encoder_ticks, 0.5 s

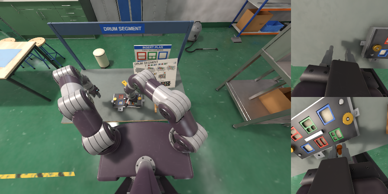R joints -42 49 33 70 0 28 56, 387 102 89, 0 -1 -100, -24 -97 1, 18. L joints 32 53 26 68 -1 33 -40, 457 436 106, 0 0 -100, -15 -99 0, 40. Torso joints 884. Base. Camera 9 2 882, 48 -1 -88, -2 -100 0
1574,2606,2426,2849,2045,2363,2686,18,2409,2648,2346,2824,2041,2421,1594,40,884,0,0,2048

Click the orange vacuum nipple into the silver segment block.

1434,2776,2305,2656,2053,2503,2664,0,2408,2648,2346,2824,2041,2421,1595,40,884,0,0,2048
